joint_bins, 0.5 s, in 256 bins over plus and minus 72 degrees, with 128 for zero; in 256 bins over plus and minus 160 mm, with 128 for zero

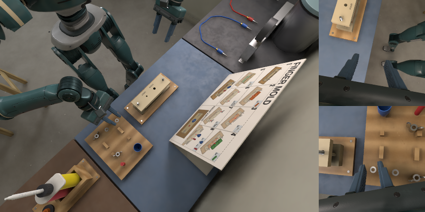R joints 24 61 -40 126 -136 75 43, 424 -256 59, 44 9 -89, 17 -99 -1, 26. L joints 81 58 -87 120 -79 64 -37, 375 120 149, -5 -49 -87, -100 10 0, 56. Torso joints 452. Base. Camera 674 -281 672, -22 26 -94, 80 59 -2

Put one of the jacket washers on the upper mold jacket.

126 127 126 127 124 125 128 60 128 128 128 128 128 128 128 131 128 128 128 128
